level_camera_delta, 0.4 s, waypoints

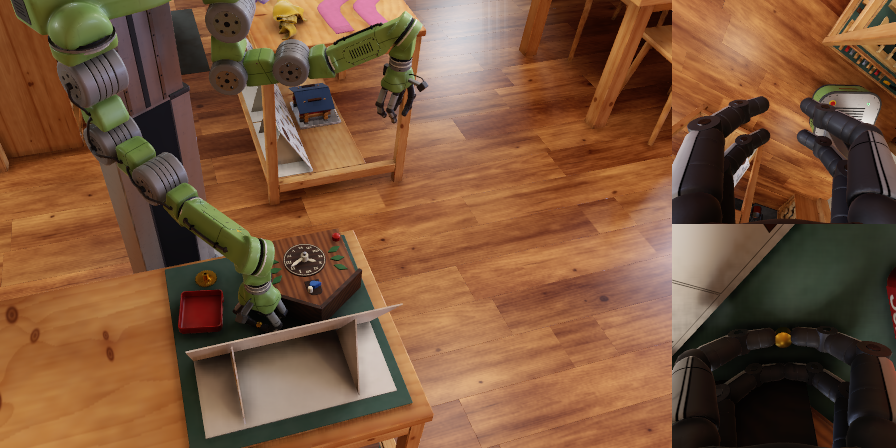R -139 1268 895, 1 100 5, -92 -1 39, 10, tips 18 -14 130, 18 13 131, -18 6 130, -18 -6 130. L 195 1069 1472, 0 100 0, -68 0 -74, 29, tips 18 23 146, 18 -22 147, -18 -22 147, -18 22 147. Base. Camera 1277, 2 72 69, 100 -3 0

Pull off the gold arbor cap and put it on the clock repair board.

R500490499500500500514t500490501i500509500m500513500r500488500 L500500500500500500501t500499500i500500500m500500500r500500500 B500500500
